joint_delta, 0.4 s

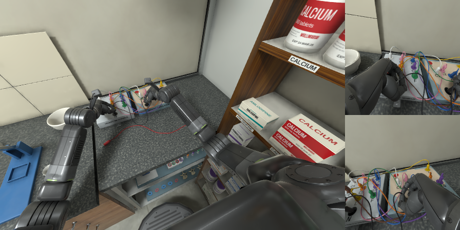R joints 37 12 -22 82 23 -57 58, 643 -92 79, 26 63 -73, 93 -37 1, 0, tips 18 39 106, 20 50 107, 7 44 67, -10 40 59, -21 39 54. L joints 37 12 -26 85 20 -58 66, 631 72 82, 27 -63 -73, -92 -40 0, 0, tips 18 -41 105, 20 -49 107, 6 -44 69, -10 -40 61, -21 -40 55. Torso joints 381. Base. Camera 67 -29 571, 62 -25 -74, -37 -93 0

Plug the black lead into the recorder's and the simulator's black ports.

R497500500494501509497501t502516491i503486490m500501496r500501498l500501499 L500501501487504512494501t504478482i505520481m500500495r500500497l500499497 B500500500
